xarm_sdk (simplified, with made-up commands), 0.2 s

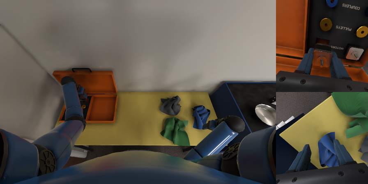R 294 -460 138, 14 -6 -99, 39 92 0, 58. L 569 446 86, 10 0 -100, 1 100 0, 41. Base. Head 0 57. Camera 101 1 887, 54 0 -84, 0 -100 0
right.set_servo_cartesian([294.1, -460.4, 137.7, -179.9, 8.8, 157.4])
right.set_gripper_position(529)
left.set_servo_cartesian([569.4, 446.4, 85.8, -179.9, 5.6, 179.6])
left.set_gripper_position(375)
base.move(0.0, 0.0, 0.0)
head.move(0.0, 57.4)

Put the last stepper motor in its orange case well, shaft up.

right.set_servo_cartesian([293.6, -460.8, 137.6, -179.9, 8.8, 157.3])
left.set_servo_cartesian([569.1, 446.1, 87.3, -179.9, 5.6, 179.8])
left.set_gripper_position(285)
base.move(0.0, 0.2, 0.0)
